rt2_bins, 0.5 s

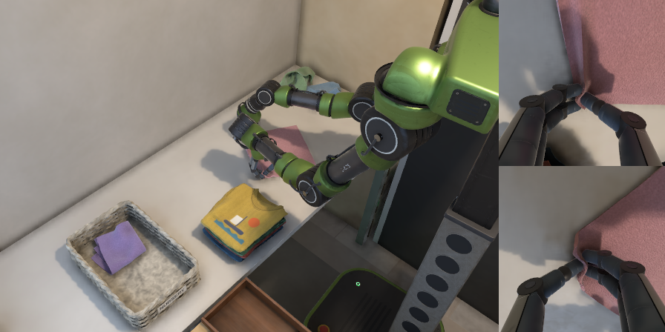R 702 -57 838, 0 2 -100, -93 -37 0, 0, tips 0 -7 142, 12 9 145, -12 9 145. L 541 56 838, 0 0 -100, -65 -76 0, 0, tips 0 7 142, 12 -8 145, -12 -6 144. Base. Camera -140 978 2050, 44 -54 -72, -77 -64 1

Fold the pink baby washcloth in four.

0 132 130 128 128 128 128 216 128 110 134 128 143 132 128 144 132 131 132 128 128 128 128 200 128 147 133 128 116 130 128 115 131 128 128 128
